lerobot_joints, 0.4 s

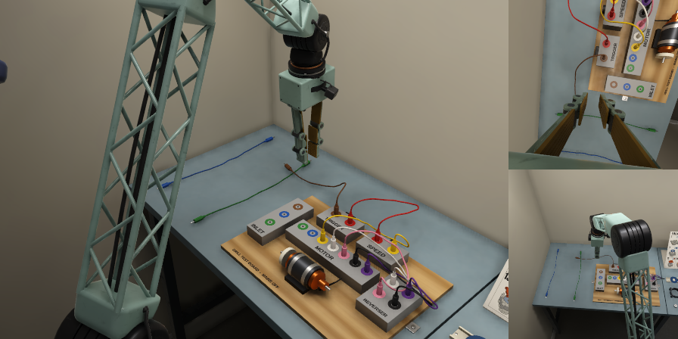R joints 69 26 102 0 48 109, 298 -695 181, 3 -7 -100, -2 100 -7, 31. Torso joints 28. Camera -551 133 897, 67 -51 -55, -62 -78 -4
{"j1.pos": 69.1, "j2.pos": 25.6, "j3.pos": 102.3, "j4.pos": 0.4, "j5.pos": 47.9, "j6.pos": 109.4, "grip.pos": 17, "t1.pos": 27.7}

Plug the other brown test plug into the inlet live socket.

{"j1.pos": 76.6, "j2.pos": 27.9, "j3.pos": 104.9, "j4.pos": 35.2, "j5.pos": 41.5, "j6.pos": 84.2, "grip.pos": 17, "t1.pos": 27.6}
